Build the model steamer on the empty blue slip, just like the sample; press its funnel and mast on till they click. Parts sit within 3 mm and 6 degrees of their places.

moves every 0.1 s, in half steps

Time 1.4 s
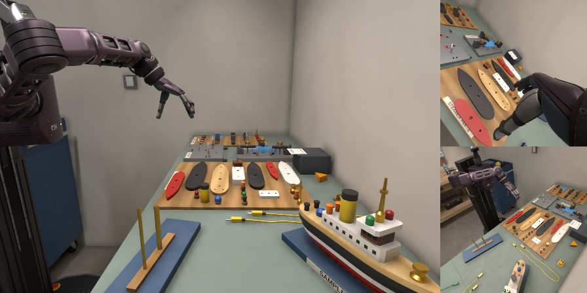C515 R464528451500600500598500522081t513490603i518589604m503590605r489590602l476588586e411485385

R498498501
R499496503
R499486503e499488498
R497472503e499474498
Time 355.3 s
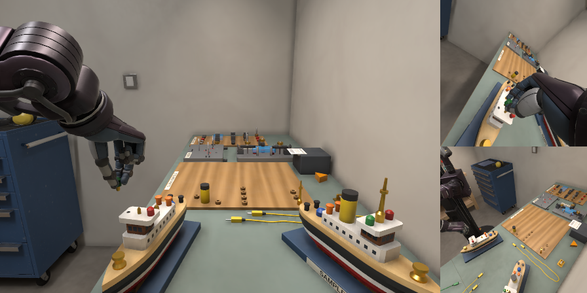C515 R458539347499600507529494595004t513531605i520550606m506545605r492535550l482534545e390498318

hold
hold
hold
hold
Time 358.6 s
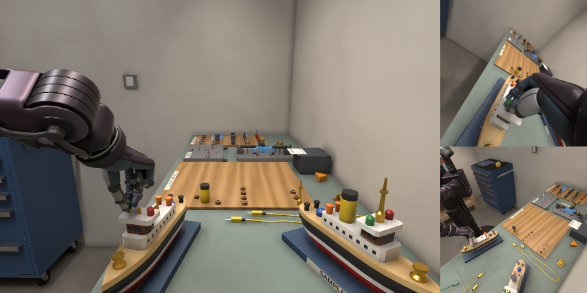C515 R460550349500600506530495595004t513531605i521550606m506545605r492535550l482534545e391502318

R499504502
hold
hold
hold
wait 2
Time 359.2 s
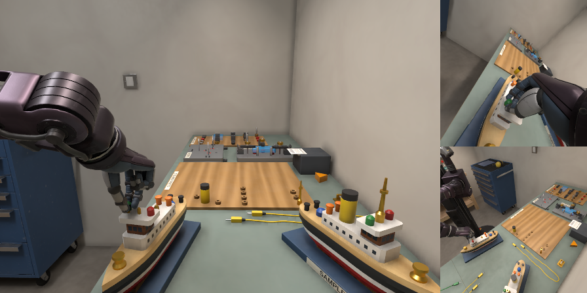C515 R460551349500600506530495595004t513531605i521550606m506545605r492535550l482534545e391503318

hold
R499502504
R499504504
R499504504
hold
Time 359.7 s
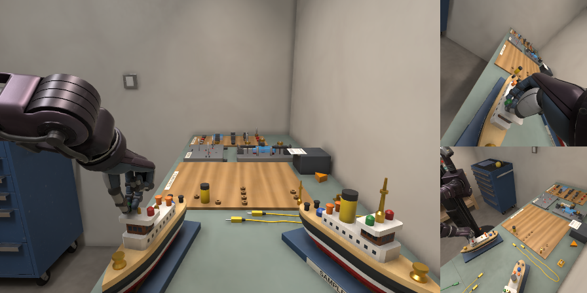C515 R460552349500600506530495595004t513531605i521550606m506545605r492535550l482534545e391503318

hold
hold
Rt501503499i499496499
Rt501500500i500499500
Rt500498500i500502500m500502500
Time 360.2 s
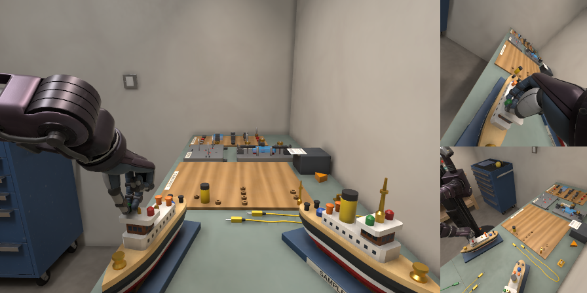C515 R460552349500600506530495595005t513531605i521550606m506545605r492535550l482534545e391503318

Rt500496500i500504500m500505500
Rt500492500i500507499m500511500r500500501l500500501
Rt500494500i499505499m500509500r500500502l500500502
Ri499502499m500505500r500500503l500500503
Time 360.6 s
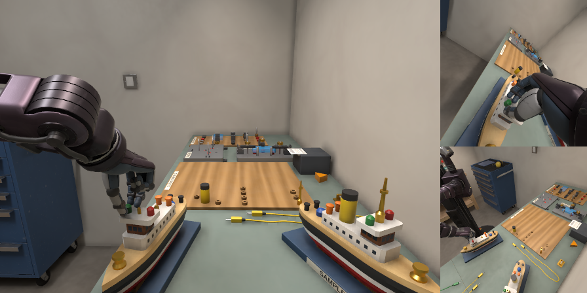C515 R460552349500600506530495595018t513524605i521556606m506554605r492535551l482534546e391503318

Ri499499500
R501492504
R501480504i500499500r500500502l500500501
R499468504
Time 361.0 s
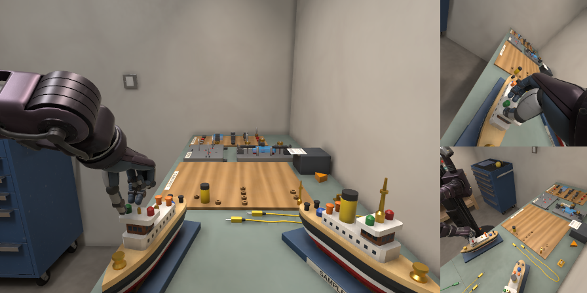C515 R461550349500600506530495595020t513523605i520555606m506555605r492535553l482534548e391502318

R499460502
R499458502r500499501l500499501
R499462502
R499472504
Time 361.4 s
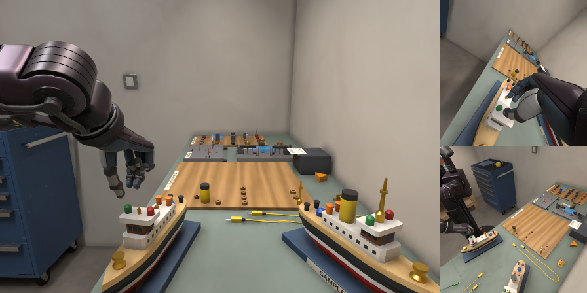C515 R461542349500600506530495595019t513523605i520555605m506555605r492534555l482533549e391500319

R499484504r500499501l500500501
hold
hold
hold
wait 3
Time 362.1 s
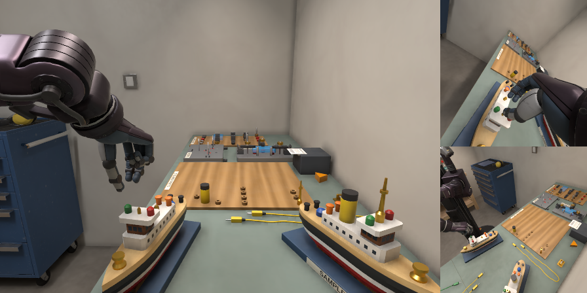C515 R461540349500600506530495595019t513523605i520555605m506555605r492533556l482533550e391499319

R506504521t500492500i500508500m500508500
R513510541500504500500
R524516569500506500500
R532522591498508499500e540494520
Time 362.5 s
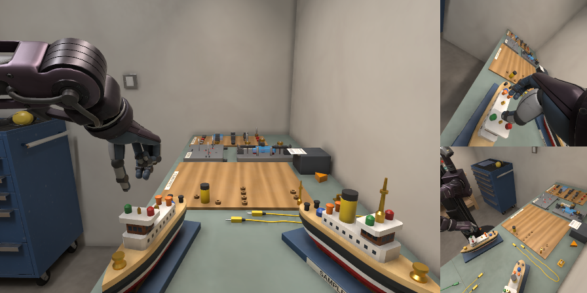C515 R463542356500600506532495595034t513516605i520562605m506563605r492533556l482533550e393500320

R538524605498510499500e550492527
R538526607498510499500
R538526607498510499500
R538526607498512499500
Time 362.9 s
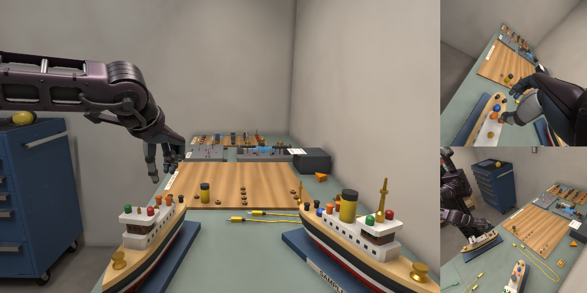C515 R471548377500600504538496592035t513515605i520563605m506563605r492533556l482533550e404499326

R540526607498512499500
R538524607499510498500
R538526607499510498500
R538526607498510499500
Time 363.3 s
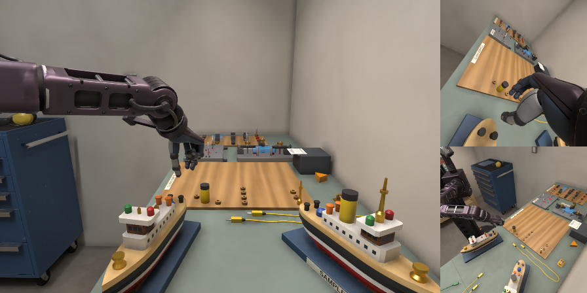C515 R479553398500600503545498589035t513515605i520563605m506563605r492533556l482533550e417503336

R538526605498510499500
R537530600501510498500
R530544584499510498500
R521556562499508498500
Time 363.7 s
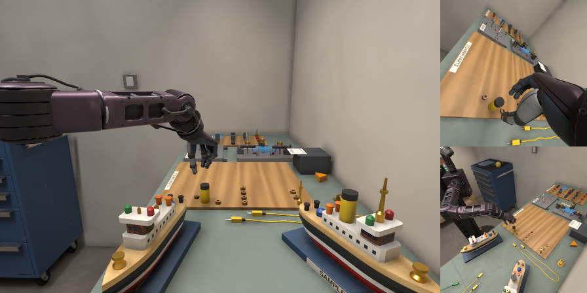C515 R486560417500600502551498586035t513515605i520563605m506563605r492533556l482533550e428513349

R509554532499506498500
R502544513
R499524502
R498508499500500500500
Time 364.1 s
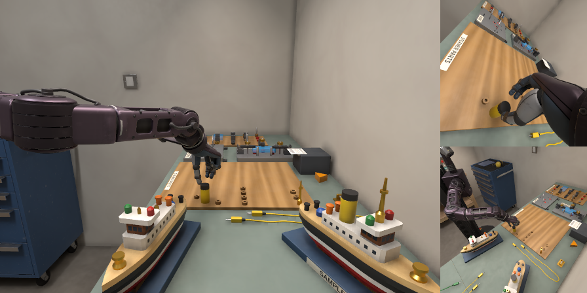C515 R488569421501600501553498585035t513515605i520563605m506563605r492533556l482533550e430517353

hold
hold
R498498501
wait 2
R496498501
hold
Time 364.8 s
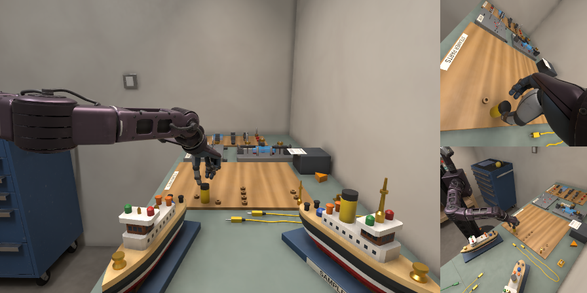C515 R488569421501600501553498585035t513515605i520563605m506563605r492533556l482533550e430517353

hold
hold
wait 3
R498510499
R500520500
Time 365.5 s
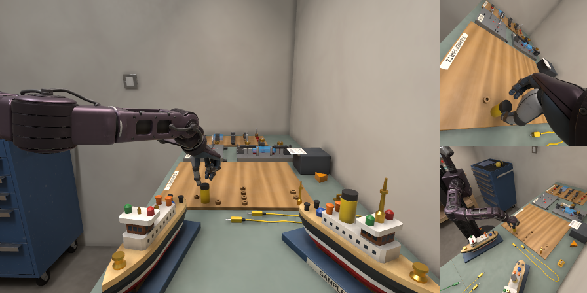C515 R488570421501600501553498585035t513515605i520563605m506563605r492533556l482533550e430517353

R500524500
R498522501
R498518501
R498516501
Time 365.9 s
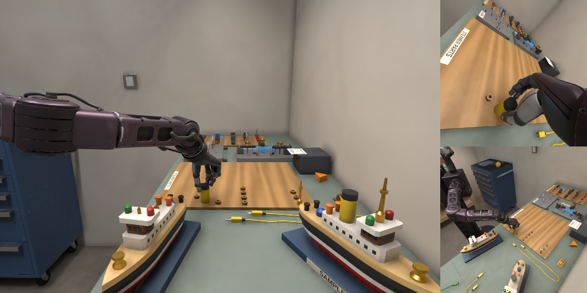C515 R488575421501600501553498585035t513515605i520563605m506563605r492533556l482533550e430518354

R498510501
hold
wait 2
Rt500506500i500495500m500495500
hold
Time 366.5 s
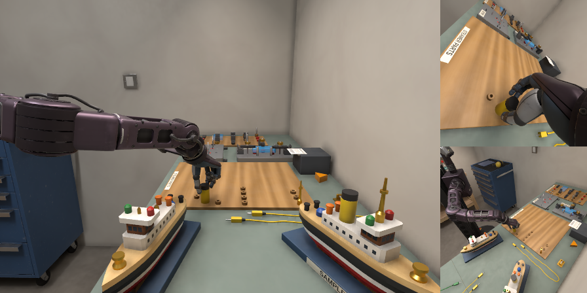C515 R488576421501600501553499585033t513516605i520562605m506562605r492533556l482533550e430519354

Rt500506500i500495500m500495500
Rt500505500i500495500m500495500
Rt500505500i500495500m500495500
Rt500502500i500495500m500495500
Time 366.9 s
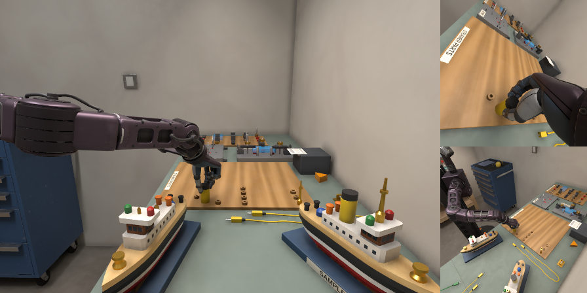C515 R488575421501600501553498585022t513522605i520556606m506557606r492533556l482533550e430519354

Rt500502499i500499499m500499499
Rt501511497i499496499m499496498r500501499l501500499
Rt502521493i499492497m499492496r500500497l501500498
Rt502525491i498489497m499489496
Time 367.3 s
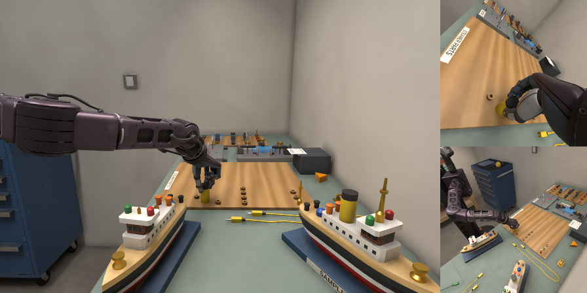C515 R488575421501600501553498585019t513524604i520555605m505556605r492534555l482533549e430519354

R498490501i498488496m500489495l500500498
R498474501t502522492i498488496m500488495r500500498l500500498
R498460499r500500498
R498458499r500500498l500500498
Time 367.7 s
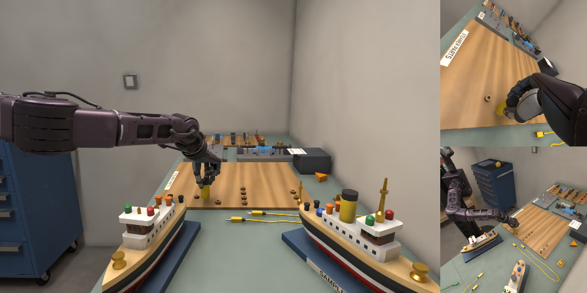C515 R488571421501600501553498585018t513525604i520554605m505556605r492533552l482533547e430517353

R498450499500502500500
R497434497500504500500r500500498l500501498
R492420485500510500500
R485414466500520500500
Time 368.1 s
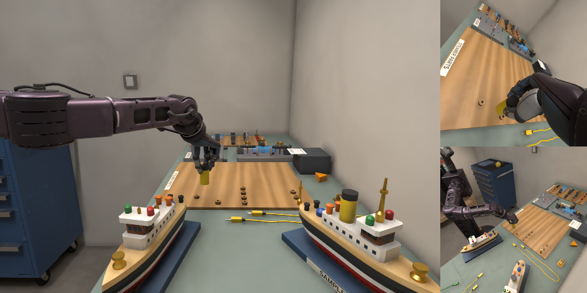C515 R487559420501600501556498583018t513525604i520554605m505555605r492533550l482534545e429514351

R480426448500532500500t501522492r500501498l500501498
R476452439500538500500
R475474436500540500500
R477486437500540500500e458466452
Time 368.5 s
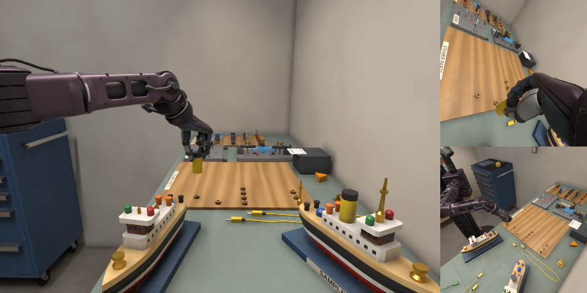C515 R483548408501600501574498567018t513525604i520554605m505556605r492534548l482535543e422506341

R477490437499540502500r499501499
R477490435499540502500
R475490434500540500500
R475488436500540500500
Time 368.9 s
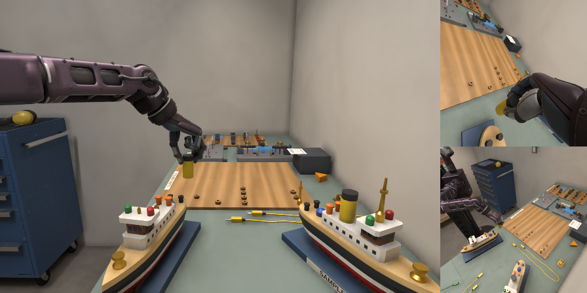C515 R479546395501600501590498544018t513525604i520554605m505556605r491535547l482535543e413499333

R475488436500540500500
R477488435499542502500
R479490438499540502500
R477490437500540500500
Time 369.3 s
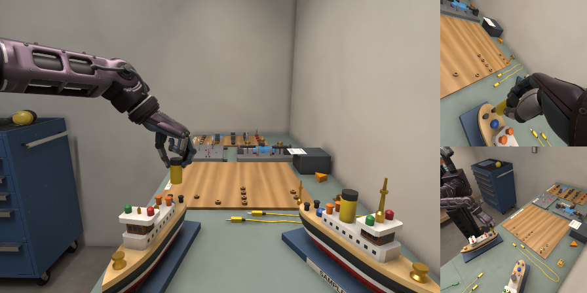C515 R475544382501600501599499517018t513525604i520554605m505556605r491535547l482535543e405493328

R477488437498540499500
R477488435498542499500e463486483
R479490442499538502500
R482492449499532502500
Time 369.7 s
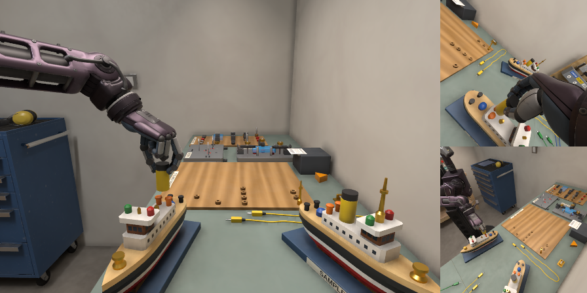C515 R470542369502600500599498489018t513525604i520554605m505556605r491535547l482535543e397490324

R485502464500524500500
R492518479498518499500
R496522493500510500500
R498512499499504502500
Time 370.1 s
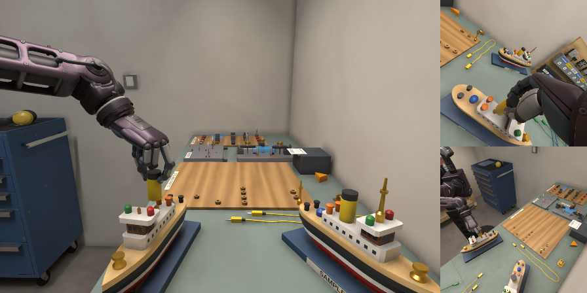C515 R468545363502600500597498476018t513525604i520554605m505556605r491535547l482535543e395489323

R499502504
hold
R499500504
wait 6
R501500502
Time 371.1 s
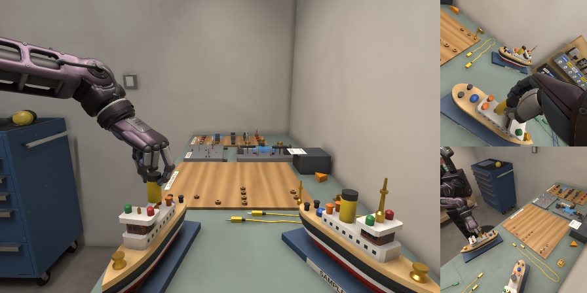C515 R468545363501600500597499476018t513525604i520554605m505556605r491535547l482535543e395489324

hold
hold
hold
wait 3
R499502504501500498500
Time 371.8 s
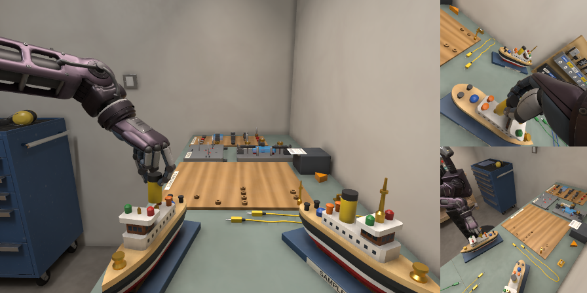C515 R468545363501600500597499476018t513525604i520554605m505556605r491535547l482535543e395489324

R497504503499500496500
R497506503500500494500
R497506503500500494500
R497506503502500494500i498487496r500501500
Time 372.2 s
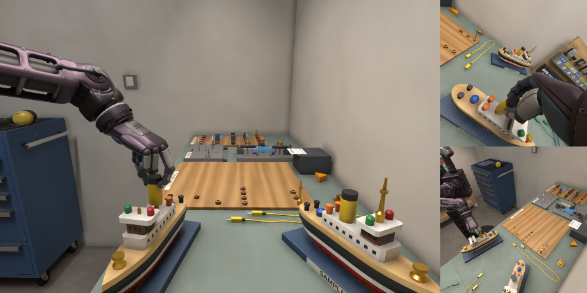C515 R468547363505600500597495476018t513525604i520554605m505556605r491535547l482535543e394489323

R497504503
R499506504501500498500
R499506504
R499506504
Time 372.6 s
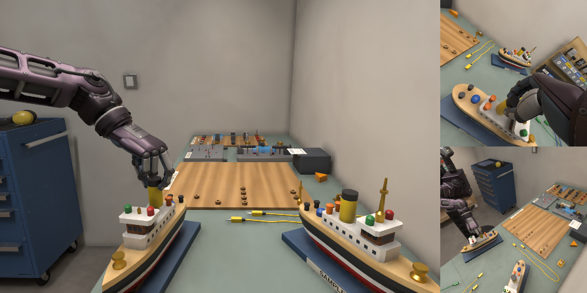C515 R468548363506600501597494476017t512525604i520554605m505556605r491536547l482535543e394490323

R496504505
R498502501
R498502499
R501502498
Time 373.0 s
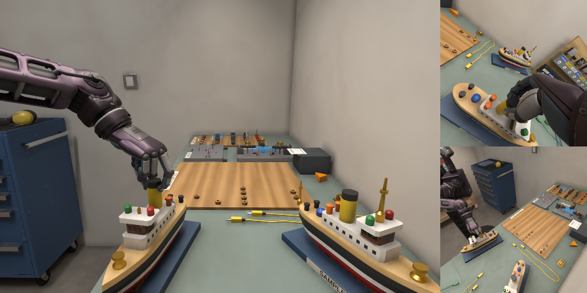C515 R468549363506600501597494476017t512525604i520554605m505556605r491536547l482535543e394490323

R504502501
R501500504
R498500506
hold
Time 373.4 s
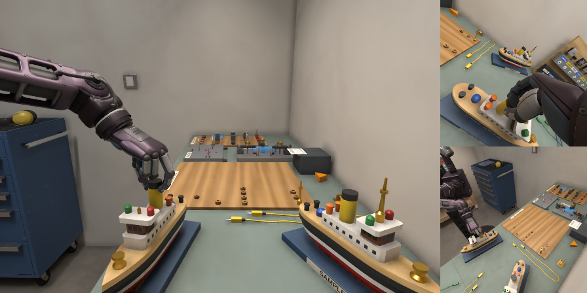C515 R468549363506600501597494476017t512525604i520554605m505556605r491536547l482535543e394490323

hold
hold
R499508502
R499514504
hold
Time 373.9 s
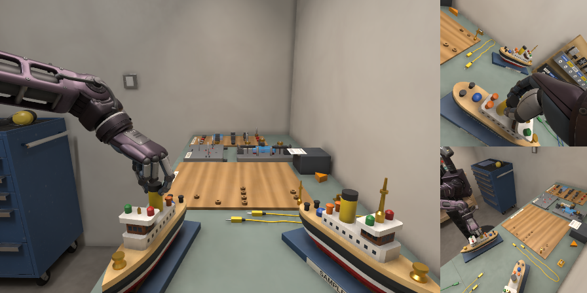C515 R468551364506600501597494476017t512525604i520554605m505555605r491536547l482535543e395490323

R499504504
hold
hold
Rt502517494i498490496m500492497
Rt501506499i499497499m500497499
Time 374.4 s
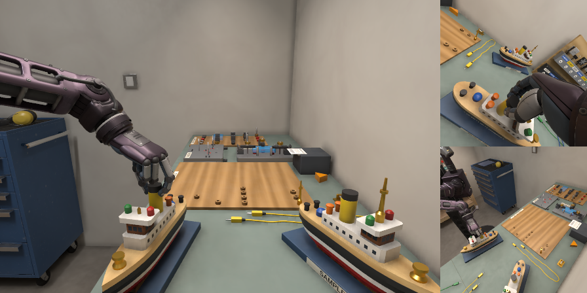C515 R468551364506600501597494476017t512525604i520554605m505556605r491536547l482535543e395491323

Rt500499500i500501500m500501500
Rt500497500i500503500m500503500
Rt500495500i500505500m500505500
Rt501493500i500508500m500507500r500500503l500499503
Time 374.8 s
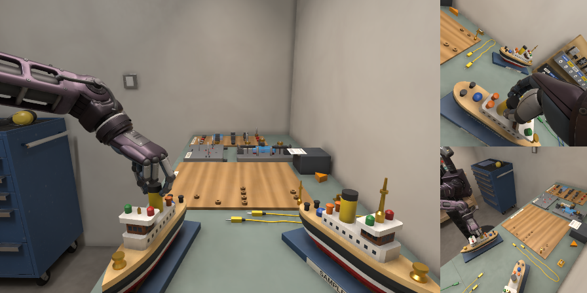C515 R468551364506600501597494476024t512521604i520557605m505559605r491536547l482535543e395491323

Rt501495500i500506500m500505500r500499503
Ri500503500m501501500r500498506l500498505
R499496502r500499504l500500503
R499486502499500502500r500500503
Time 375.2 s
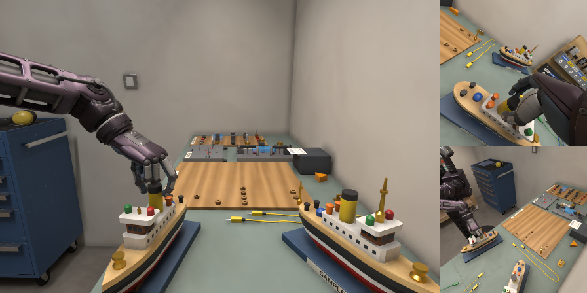C515 R468551364506600501597494476033t512516604i520563605m505563605r492534553l481533547e395491323

R500474500499500504500r500500502l501500501
R501468498498500506500
R501470498498500508500l500500501
R500480500r500500501l500500501
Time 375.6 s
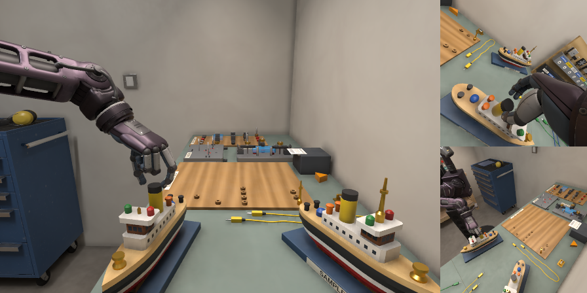C515 R468545363502600500597498476033t512516604i520562605m506562605r492534554l482533549e394489323

hold
hold
hold
Rt500511500i500489500m500489500l501499501
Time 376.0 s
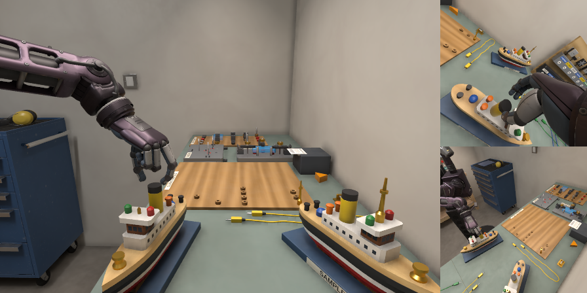C515 R468544363502600500597498476033t513516604i520562605m506562605r492534555l482533549e394488324

Rt501510498i499495499m499496499l501499500
Rt500503500i500497500m500497500l500500501
Rt500503500i500495500m500496500
Rt500500501i500497501m500496501
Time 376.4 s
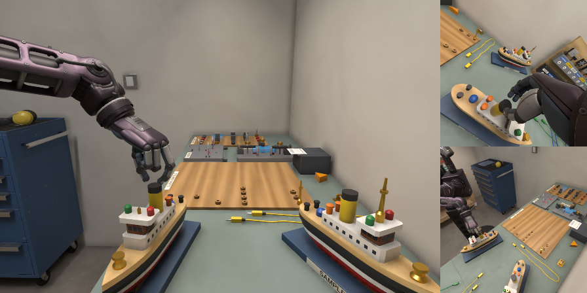C515 R468544363502600500597498476018t513524604i520555605m506555605r492534555l482533550e394488324

Rt500503500i500495500m500495500
Rm500499500
Rt501517494i499490497m499492496r500500499l501500498
Rt500502500i500499500m500499500r500500501l501500500
